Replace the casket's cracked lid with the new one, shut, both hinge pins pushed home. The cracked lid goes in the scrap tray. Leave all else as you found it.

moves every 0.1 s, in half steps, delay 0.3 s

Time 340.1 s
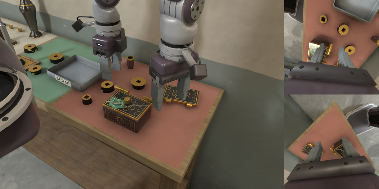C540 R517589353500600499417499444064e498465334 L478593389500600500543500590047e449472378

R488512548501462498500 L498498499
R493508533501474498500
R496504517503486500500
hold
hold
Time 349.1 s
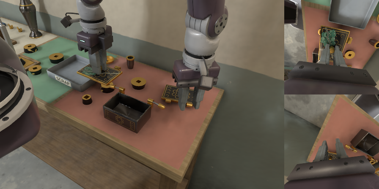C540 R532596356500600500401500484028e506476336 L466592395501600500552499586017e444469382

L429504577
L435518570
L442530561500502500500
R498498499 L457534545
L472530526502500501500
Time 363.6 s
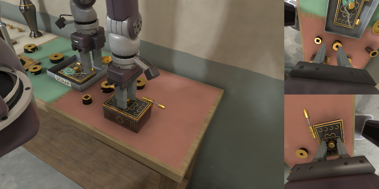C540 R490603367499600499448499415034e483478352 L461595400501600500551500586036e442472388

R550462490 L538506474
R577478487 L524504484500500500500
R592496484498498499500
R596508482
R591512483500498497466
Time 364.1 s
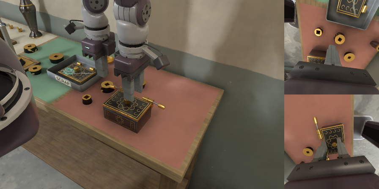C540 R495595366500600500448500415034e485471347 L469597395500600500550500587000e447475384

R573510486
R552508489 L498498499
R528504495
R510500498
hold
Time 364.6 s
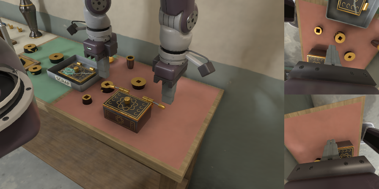C540 R520597362500600500449500414000e499475341 L471598394500600500550500587000e447475383

hold
hold
hold
R496522502 L498522499
R493546502 L500546497
R495554503 L500552497
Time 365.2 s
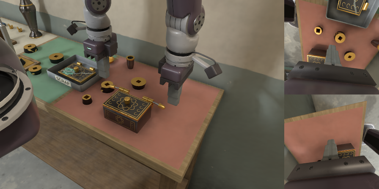C540 R522598361501600500449500414000e501476340 L471598394500600500550500587000e447475383

R493544502 L503542497500502500500
R489522504 L506520492
R484500507 L511500491
R484490507 L509490492
R482490506 L515488492
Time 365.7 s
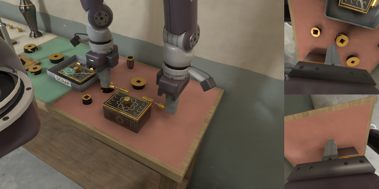C540 R522608362500600500449500414000e503485343 L471608394499600500550500586000e451484384

R486490507 L513490490
R488492508 L512490492
R486492507 L511492493
R485494505 L509494492
R489496504
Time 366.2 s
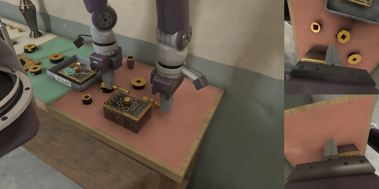C540 R518607364501600500449500414000e501484345 L475607392500600500551500586000e452484382

hold
hold
R498496499 L499496502
R505494494500500503500 L492492506
R509480492 L486480507
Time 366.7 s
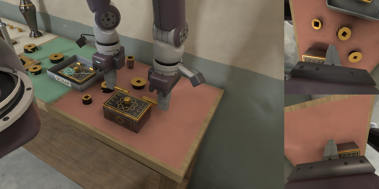C540 R517606365501600500449500414000e499483346 L476606391499600500550501586000e452484381

R509464492 L488462505
R508440494 L489440504
R505424494 L489424504
R502418494 L489418504
R504422495500500500540 L492422503500500500540
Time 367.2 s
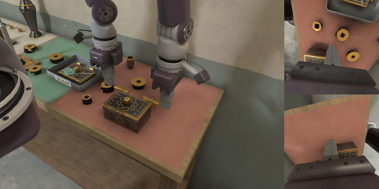C540 R518602364500600500449500414000e500480344 L474602392500600500551500586000e450480381

R504436495500500500540 L492438503500500500540
R503456497500500500540 L493458502499500502540
R501478498500500500520 L496478502499500502526
R500492500
hold
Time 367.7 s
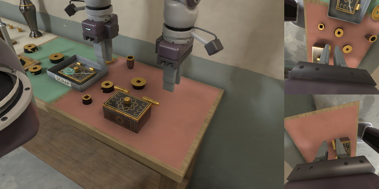C540 R520583363500600501449501414040e495465337 L472582393501600500551500586034e441464379

hold
hold
hold
hold
hold
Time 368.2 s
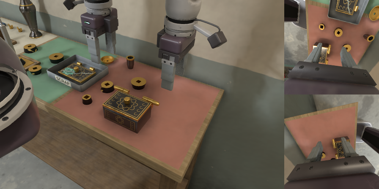C540 R521580363500600501449501414060e495463336 L472580393500600499551500586060e440462379

hold
hold
hold
hold
hold
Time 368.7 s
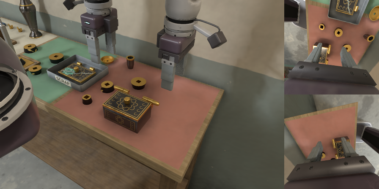C540 R520580363500600501449501414060e495463336 L472580393500600499551500586060e440462379

hold
hold
hold
hold
hold
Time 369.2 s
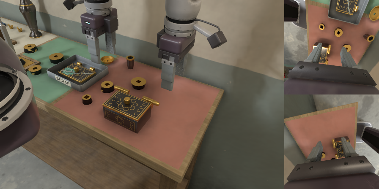C540 R520580363500600501449501414060e495463336 L472580393500600499551500586060e440462379

done
